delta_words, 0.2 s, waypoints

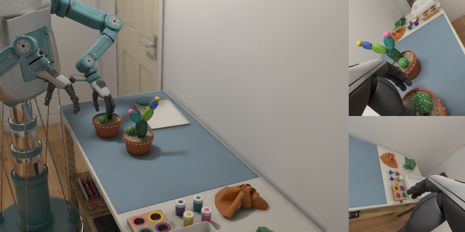R -356 616 1302, 0 100 0, 93 0 -36, 96, tips 15 -12 123, 21 106 124, 4 106 125. L -292 841 1736, 2 100 -2, -83 2 56, 50, tips 15 -14 124, 24 -79 125, 6 -79 125. Base. Camera 976, 1 44 90, 100 -3 0

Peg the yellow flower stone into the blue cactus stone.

R right 0 L right 6 up 44 away 4 ccw 1 tipright 5 close 5t500496500i500501500m500501500 B500500500
